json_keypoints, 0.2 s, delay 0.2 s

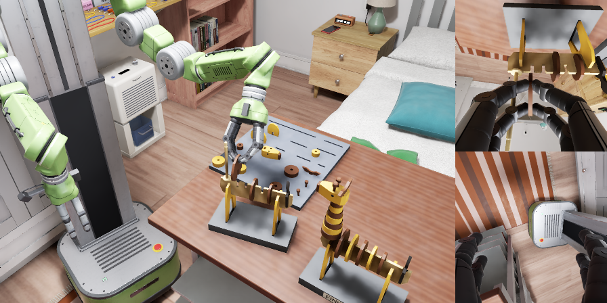R 387 -195 93, -23 0 -97, -97 1 23, 126, tips 18 -74 147, 18 74 147, -18 74 147, -18 -74 147. L 635 194 216, 31 -56 -77, 87 49 0, 0, tips 19 6 146, 18 -9 146, -18 -8 146, -18 7 145. Base. Camera 1234 -314 855, -62 48 -62, 63 78 -3
{"right": {"points": [414.5, -194.8, 209.5, 458.5, -195.0, 76.1, 316.2, -194.1, 109.2], "thumb": [18.4, -73.9, 146.6], "index": [18.4, 73.7, 146.7], "middle": [-18.4, 73.7, 146.7], "ring": [-18.4, -73.7, 146.6]}, "left": {"points": [596.9, 260.6, 307.9, 643.3, 198.4, 215.8, 625.8, 188.7, 215.7], "thumb": [18.5, 6.3, 146.4], "index": [18.4, -8.7, 146.4], "middle": [-18.4, -8.0, 145.9], "ring": [-18.4, 7.1, 145.3]}, "base": [0.0, 0.0, 0.000]}

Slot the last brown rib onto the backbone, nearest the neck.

{"right": {"points": [414.4, -194.8, 209.6, 458.2, -195.0, 76.1, 316.0, -194.1, 109.4], "thumb": [18.4, -73.8, 146.7], "index": [18.4, 73.6, 146.7], "middle": [-18.4, 73.6, 146.7], "ring": [-18.4, -73.2, 147.2]}, "left": {"points": [597.3, 259.8, 303.4, 643.9, 197.8, 211.3, 626.5, 188.0, 211.2], "thumb": [18.5, -18.6, 131.5], "index": [18.4, 25.7, 123.8], "middle": [-18.4, 25.0, 124.9], "ring": [-18.4, -23.5, 125.8]}, "base": [-0.1, -0.1, 0.000]}
